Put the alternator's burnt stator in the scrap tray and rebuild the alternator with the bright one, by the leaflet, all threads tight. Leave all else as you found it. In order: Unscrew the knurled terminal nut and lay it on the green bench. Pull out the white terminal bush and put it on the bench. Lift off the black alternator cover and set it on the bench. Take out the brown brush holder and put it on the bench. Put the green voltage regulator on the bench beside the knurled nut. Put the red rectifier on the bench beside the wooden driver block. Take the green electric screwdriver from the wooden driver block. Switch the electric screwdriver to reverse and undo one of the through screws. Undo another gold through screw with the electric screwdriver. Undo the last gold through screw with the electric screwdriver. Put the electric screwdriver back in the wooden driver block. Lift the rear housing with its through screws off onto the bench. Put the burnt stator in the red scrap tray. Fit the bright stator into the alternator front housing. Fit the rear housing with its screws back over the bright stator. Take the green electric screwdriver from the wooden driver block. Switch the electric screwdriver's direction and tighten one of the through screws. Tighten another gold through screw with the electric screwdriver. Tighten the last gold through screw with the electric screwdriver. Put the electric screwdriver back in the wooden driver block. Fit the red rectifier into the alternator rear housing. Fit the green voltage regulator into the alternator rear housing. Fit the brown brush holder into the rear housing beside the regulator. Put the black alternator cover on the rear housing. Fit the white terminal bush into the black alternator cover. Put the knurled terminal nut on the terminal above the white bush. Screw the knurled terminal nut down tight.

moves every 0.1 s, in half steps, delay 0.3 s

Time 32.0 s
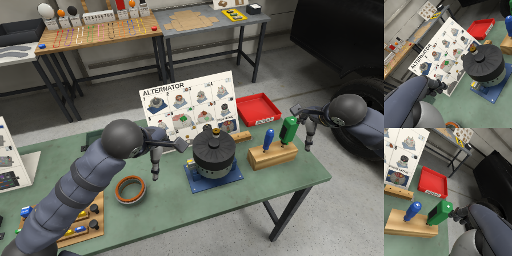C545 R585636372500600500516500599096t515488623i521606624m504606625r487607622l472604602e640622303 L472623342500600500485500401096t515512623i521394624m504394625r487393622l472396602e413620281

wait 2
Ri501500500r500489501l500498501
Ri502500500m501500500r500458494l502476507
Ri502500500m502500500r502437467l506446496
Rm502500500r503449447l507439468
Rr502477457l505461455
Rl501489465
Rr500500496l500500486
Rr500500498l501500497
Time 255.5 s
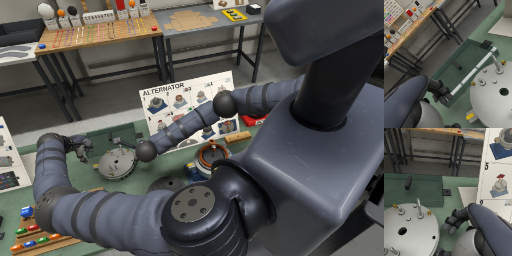C545 R433686390454589499512507599032t515523624i524570625m507570626r490540566l479539560e523622395 L384677389500600500505500400042t515481624i523424626m506424626r490460566l478461559e425610301

hold
R501512504500498500500t500498500i500502500m500502500e507516496 L504512501
R502526506500496500500e514528492 L506526500
R504534507500496500500e512526490 L507536502
R502534506e511524487 L507540502
R501532504500498500500e508524485 L508544500
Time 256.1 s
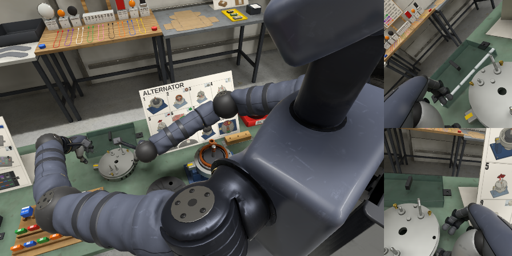C545 R433688390455589499511507599033t515523624i524571625m507571626r490540566l479539560e525625394 L385679389500600500504500400042t515481624i523424626m506424626r490460566l478461559e426612302

R502526499e506518486 L508544500
R502514499e504510491 L504540501
L504538501
L502532501
L501524502
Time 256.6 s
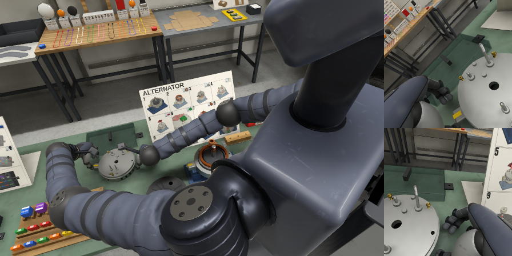C545 R434696391455589498509507599035t515522624i524572625m507572626r490540566l479539560e527630391 L386690389500600500504500400042t515481624i523424626m506424626r490460566l478461559e430617306

Rm500501500 L500514500
hold
hold
Rm499501500
R498500501 Lt500494500i500505500m500505500
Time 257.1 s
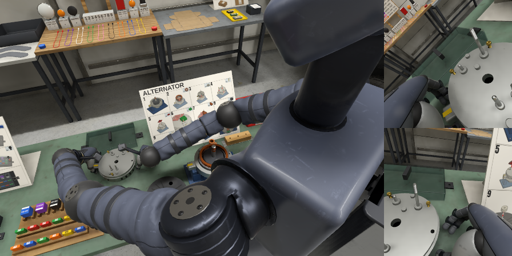C545 R434696391455589498509507599035t515522624i524572625m507572625r490540566l479539560e527630391 L387697389500600500504500400042t515481624i523424626m506424626r490460566l478461559e433619310

R492500500 L502500501i500506500
R485500500m500501500 L504500501t500494500i500506500m500506500
R487500498 Lt500495500i500506500m500506500
R491500498 Lt500496500i500506500m500506500
R492500500 Lt500501500i500506500m500506500
R494500500 Li500507500m500501500
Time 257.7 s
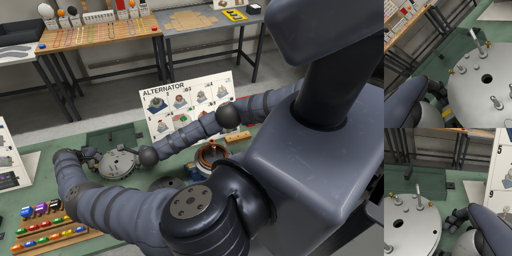C545 R432696391455589498509507599036t515522624i524572625m506572625r490540566l479539560e525629389 L387697390500600500504500400030t515475625i523430626m506430626r490460566l478461559e433619309

R494500500 Lt500488497i500506498m500505498r500500499
R492500500 L502500499t503466488i499514495m500513494r500500497l501499498
R489500499 L506500500t506450474i497522490m499522488
R489500499t502500500m500500501 L509500502t507449470i497526488m499524486r500500497l501499497
Ri501499500 Lt508449470i497527488m499526486r500500497
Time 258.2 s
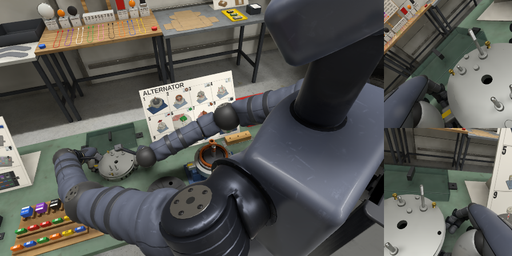C545 R430696391455589498509507599036t514521624i523572625m506572625r490540566l479539560e524629387 L387697389500600500505500400024t515475624i523436626m506436625r490460566l478461559e433619309

Rt504500500 Lm500526486l500500498
Rm501501501 Lr500500497l500500498
R494500495t505500501i501498500 L506498505500500500500l500500498
hold
Ri502498500m500502501 Li503527488r500499497l500499498
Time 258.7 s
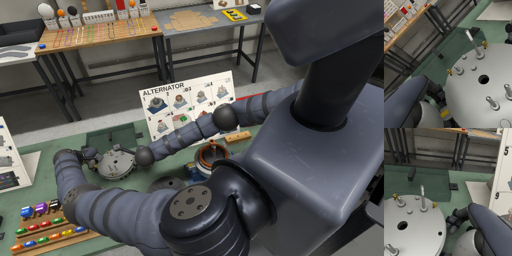C545 R429696392455589498510507599036t513521624i523573626m506571625r490540566l479539560e523628387 L388697389500600500504500400021t512472624i517436625m505436625r490460561l479460555e432620308

R495498497t506501500
R495488497i501497499 L506488505
R495476497 L507476504r500499498l500499499
R495456497t506501500 L507456504
R496438495i501497499m500500499 L509440504
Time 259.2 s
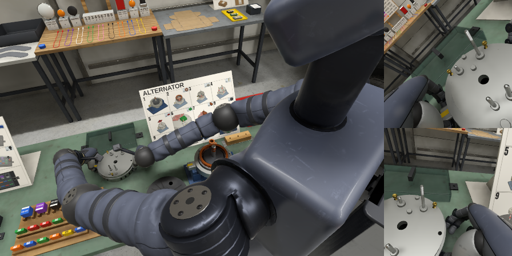C545 R429696391455589498510507599036t514521625i524574626m507572626r490540566l479539560e523628387 L387697389500600500505500400021t512472624i518436625m506436625r490459557l478459552e432619307

R497424497m500499499e496472530 L509426504
R496418499i500496500e494466531 L509420504
R496428499t506501499i500496500 L509430504
R495448497 L509450504
R495470497t506502499 L509472504
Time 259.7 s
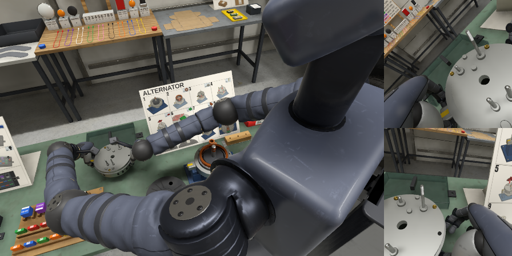C545 R429683391455589498510507599037t514521625i524573625m507573625r490540566l479539560e523623394 L387683389499600500505500400021t512472624i518436625m506436625r490458556l478458551e426613300

hold
Rt503505500m500498500l500500499
Rt502512499i499494499m499494499r500500497l500500497
Rt501506499i499496499m500497499
Rr500500497
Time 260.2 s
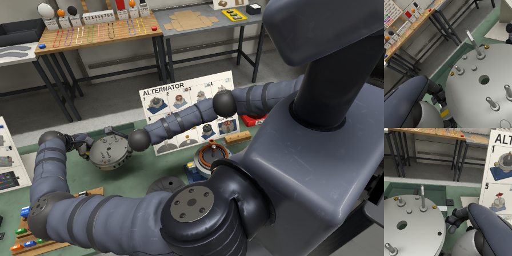C545 R429674391455589498510507599037t514520624i524572625m507572625r490540566l479539560e523621396 L387675389499600499505499400021t512472624i518436625m506436625r490458556l478458551e424610298

Rt503503500r500500497l501501498 B498500499
Rt503503500l501501498 B496500498
Rt503502500i501496500r500500497l501501498 B495500498
Rt503501500i501497500m500501501r500501498l500501498 B494500497
Rt503499501m500502501l500500499 B493500497
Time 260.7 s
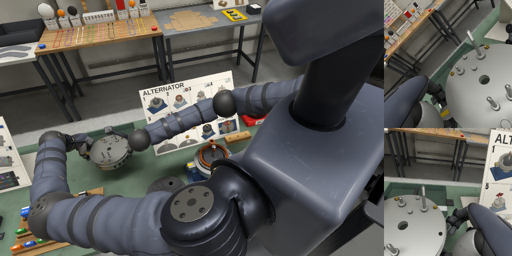C545 R429674391455589498510507599032t512524623i522573625m507569624r490540562l479540556e524621395 L388675389500600499505499400021t512472624i518436625m506436625r490458556l478458551e425610297

Ri501498500r500501500 B492500496
Rt503499500r500500502l500499501 B491500496
Rt504499500m500501500l500499502 B491500496
Rr500500502 B490500496
Rr500500502l501500502 Lt512450470r499499500 B490500495
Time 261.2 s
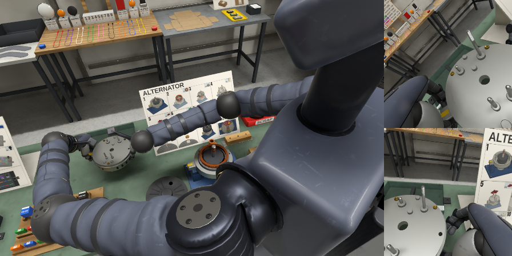C545 R433674390455589499511507599034t511523624i523573626m507570625r490541560l479540554e527621392 L391675388500600500504500400021t512472624i518436625m506436625r490458556l478458551e427610296

Rt503499500i501499500 B490500495
B490500496
Rr500500501l500500501 B490500496
B490500496
B491500496
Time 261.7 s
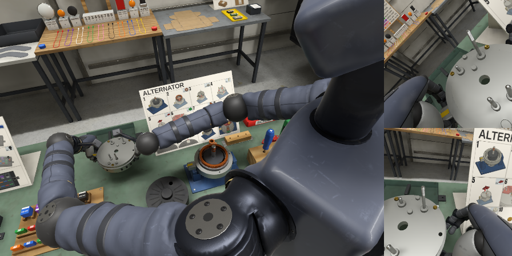C545 R438674388455589499513507599035t512522624i523573626m507571625r490541563l479540557e533621389 L396675386499600500502500400021t513472624i518436625m506436625r490457556l478458551e431610294

B492500497
Rt503499501 B493500497
B494500497
Rr500500501 B495500498
B496500499
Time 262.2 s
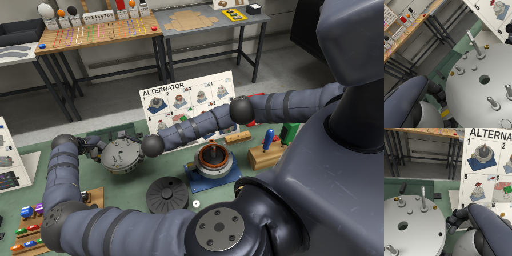C545 R443674386455589500514507599035t512522624i523573626m507571625r490541564l479540558e537621386 L401675385499600500501500400021t513472624i518436625m506436625r490457556l478458551e434610292

Rm500501500
hold
hold
B499500500
hold
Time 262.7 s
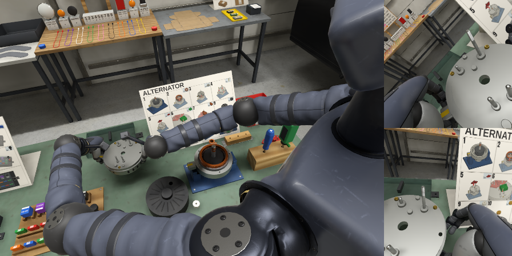C545 R444674385455589500514507599035t512522624i523573626m507572625r490541565l479540558e538621385 L403675384499600500500500400021t513472624i518436625m506436625r490457556l478458551e435610291

B499500500
B498500499
hold
B498500499
B497500499
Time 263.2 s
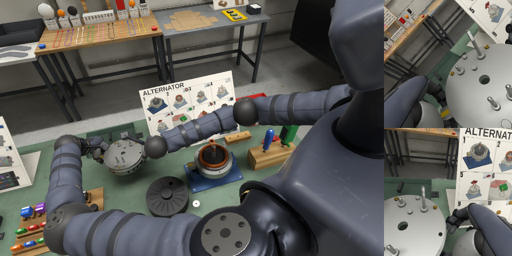C545 R445674385455589500514507599035t512522624i523573626m507572625r490541565l479540558e539621384 L403675384499600500500500400021t513472624i518436625m506436625r490457556l478458551e435610291

B496500499
B497500498
B497500498
L507496504 B496500498
B496500498
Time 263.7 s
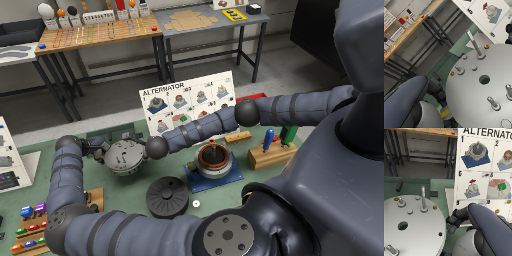C545 R446674384455589500515507599035t512522624i523573626m507572625r490541565l479540558e540621383 L404675383500600500499500400021t513472624i518436625m506436625r490457556l478458551e436610290

B496500498
B495500498
B495500498
B495500498
B495500498
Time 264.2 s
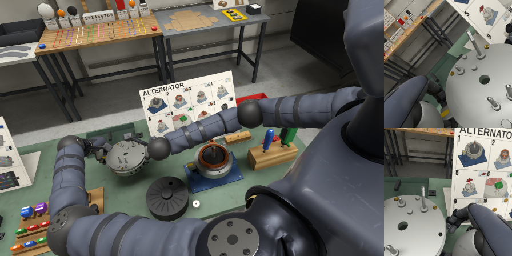C545 R448674383455589501516507599036t512522624i523573626m507572625r490541565l479540558e542621381 L406675383500600500499500400021t513472624i518436625m506436625r490457556l478458551e438610290

B495500498
B495500498
B494500498
B494500498
B495500498
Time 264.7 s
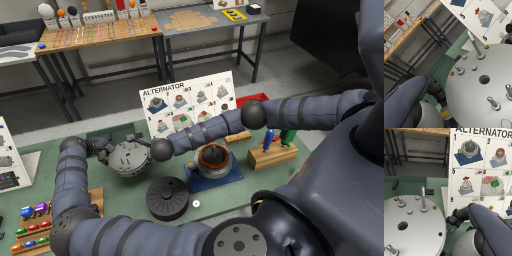C545 R450674382455589501516507598036t512522624i523573626m507572625r490541565l479540558e545621379 L408675382500600500498500400021t513472624i518436625m506436625r490457556l478458551e439610288

B495500497
B495500497
B495500498
B494500498
B494500498
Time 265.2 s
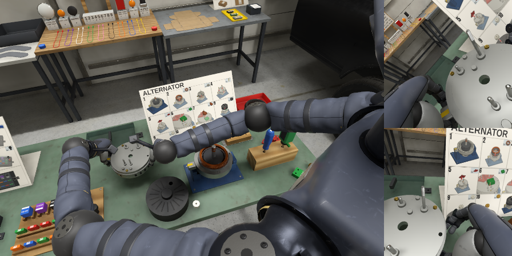C545 R453674381455589501517507598036t512522624i523573626m507572625r490541565l479540558e547621377 L411675381500600500497500400021t513472624i518436625m506436625r490457556l478458551e441610287

B495500498
B496500498
B495500498
B495500498
B496500498
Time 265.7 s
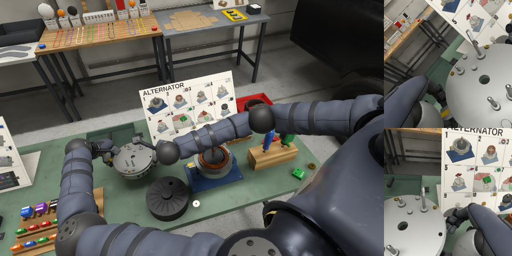C545 R456674379455589502518507598036t512522624i523573626m507572625r490541565l479540558e550621375 L414675380499600500496500400021t513472624i518436625m506436625r490457556l478458551e443610286

B496500498
B496500499
B496500499
B497500499
B497500499
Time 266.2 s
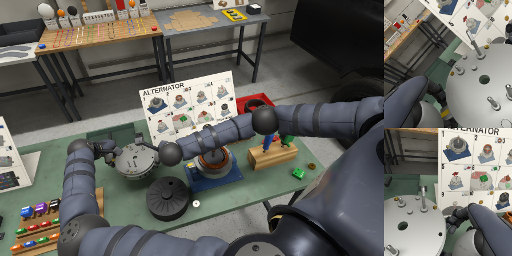C545 R458674378455589502519507598036t512522624i523573626m507572625r490541565l479540558e552621373 L416675379500600500495500400021t513472624i518436625m506436625r490457556l478458551e445610285

B497500499
hold
B498500499
hold
hold
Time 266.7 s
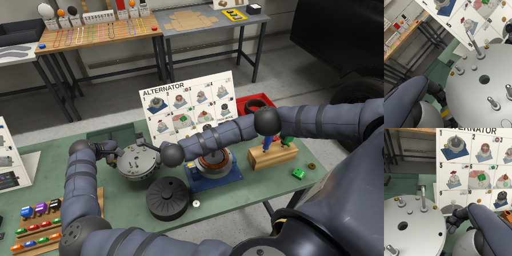C545 R459674377455589502519507598036t512522624i523573626m507572625r490541565l479540558e553621372 L417675379500600500495500400021t513472624i518436625m506436625r490457556l478458551e445610284

B499500499
hold
B499500499
B494500498
B488500496
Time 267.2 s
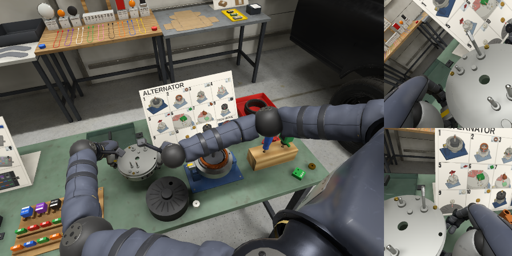C545 R460674377455589502519507598036t512522624i523573626m507572625r490541565l479540558e554621372 L418675379500600500495500400021t513472624i518436625m506436625r490457556l478458551e446610284

B489500496
hold
hold
Lt512449469m499527485
hold
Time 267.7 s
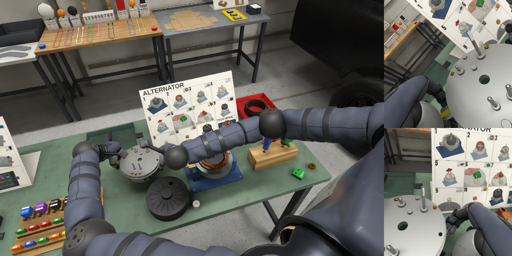C545 R463674374455589503520507598036t512522624i523573626m507572625r490541565l479540558e557621369 L422675376499600500494500400021t513472624i518436625m506436625r490457556l478458551e448610282

hold
Li501528488m501525487
hold
Li500527488
Li497523490
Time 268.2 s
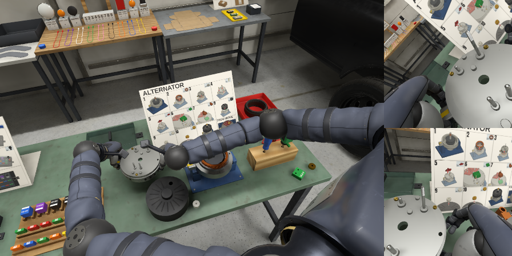C545 R463674375455589503520507598036t512522624i523573626m507572625r490541565l479540558e557621369 L421675377500600500493500400021t512472624i518436625m504436625r490457556l478458551e448610282

hold
hold
Li495522491m502524488
hold
R493488498 L514492504
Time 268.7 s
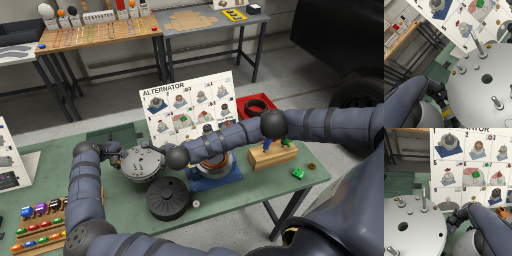C545 R463675375456590503520507598036t510521624i522573626m507572625r490541565l479540558e557621369 L420675377500600500495500400021t517472624i525436625m503436625r490457556l478458551e448610282

R493474498 L511478503i496524490
R499456498 L516458504
R517438501501496502500e514472535 L532440503502498499500
R538432503501492502500e529462556 L552432502502494499500t509450469i499526488
R563442509501490502500e550468567 L575442501499492498500
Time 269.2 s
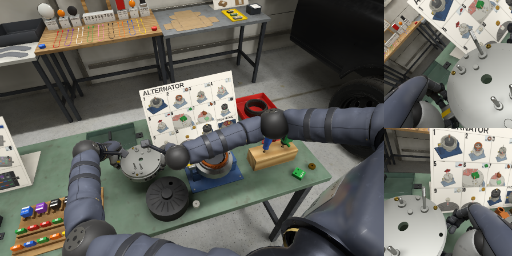C545 R463672375455589503520507598036t510522624i522574626m507572625r490541565l479540558e557620370 L421673377499600499494499400021t515472624i521436625m502436625r490457556l478458551e447608281

R578456511498488501500e567482566 L592456502499490498500
R581460514500486500500e575490559 L598462501502488499500t509450470i498525489
R581460514501486502500e578486554 L598462501502488499500
R581460512501488502500e579482550 L598462499501490498500
R581460514501488502500e579480544 L601464498501490498500i495523491m502525487
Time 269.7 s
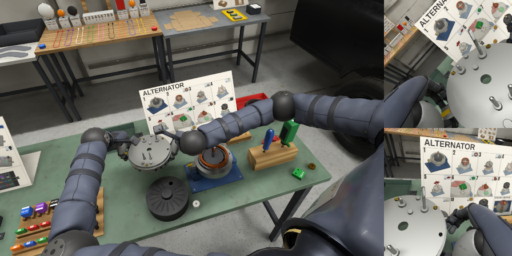C545 R479658377455590500513507599036t511522624i522574626m507572625r490541565l479540558e572614387 L436659377499600500502500400021t515472624i523436625m502436625r490457556l478458551e443602273

R579460515500486500500 L601464498501490498500
R579460515500486500500 L602462500501492498500
R579462513499486502500 L602462502501492498500m498527485
R579462513499486502500e592472523 L602462500502492499500
R578462511501486502500e594472516 L604462499502492499500
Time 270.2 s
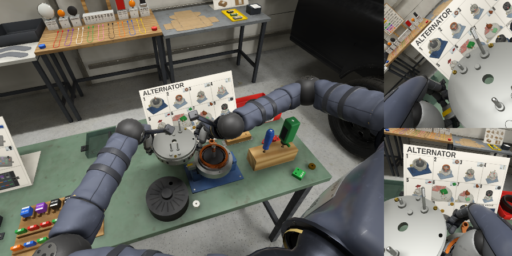C545 R502649382456590495503506600037t511521624i522573626m507572625r490541565l479540558e595609398 L459651376500600500514501401021t517472624i526436625m508436625r490457556l478458551e443600274

R578464511501486502500e598480507 L602464500499492498500
R576476509500486500500 L598478499501492498500i495524490m500526486
R565496508500488500500 L587498500502492499500
R537530504501492502500 L556532500
R510558497 L525556501i499527488m499527485e510526507
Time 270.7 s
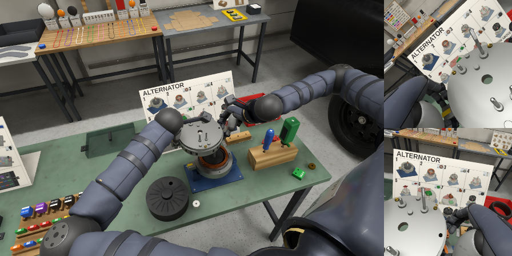C545 R524641385457590491492506599037t511521624i522573626m507572625r490541565l479540558e622604401 L483642375500600501524501403021t516472624i525436625m504436625r490457556l478458551e446600284

R494566495t504501500i501497500m500498500 L508564500e508526498
R492560494 L504558499e508526498
R496548495 L506548500m501526486
R499534496 L511532501
R499516496 L511514501
